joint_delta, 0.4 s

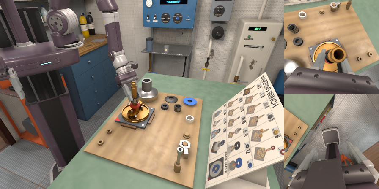R joints -23 13 17 121 0 29 23, 343 -67 292, 0 0 -100, 0 -100 0, 94. L joints 52 9 81 88 134 34 3, 327 390 130, 57 8 -82, 15 -99 1, 37. Torso joints 917. Base. Camera 910 112 548, -74 41 -53, 50 87 -3

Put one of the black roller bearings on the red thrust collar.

R500500500500500501500500 L498535520458519508481490 B500500500
